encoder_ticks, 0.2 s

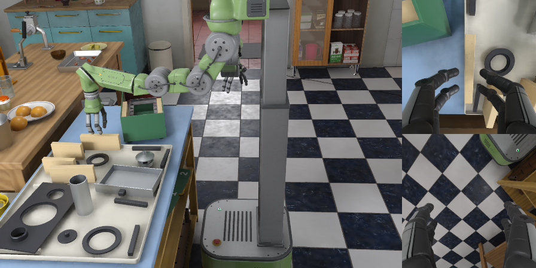R joints 92 -13 50 63 136 125 -3, 65 -597 776, 0 0 -100, 69 72 0, 126, tips 18 -74 147, 18 74 147, -18 74 147, -18 -74 147. L joints -8 31 41 28 44 -125 -39, 641 117 891, 0 0 -100, 1 100 0, 37, tips 18 27 146, 18 -26 146, -18 -27 147, -18 27 146. Torso joints 699. Base. Camera -5 1694 1756, 11 -87 -49, -99 -9 -5
3099,1905,2613,2767,3596,3473,2019,126,18,-74,147,18,74,147,-18,74,147,-18,-74,147,1956,2403,2515,2367,2545,628,1610,37,18,27,146,18,-26,146,-18,-27,147,-18,27,146,699,0,0,2048

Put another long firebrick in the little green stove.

3099,1905,2613,2767,3596,3473,2019,126,18,-74,147,18,74,147,-18,74,147,-18,-74,147,1956,2409,2479,2372,2522,666,1584,37,18,27,146,18,-27,146,-18,-26,146,-18,27,146,699,0,0,2048
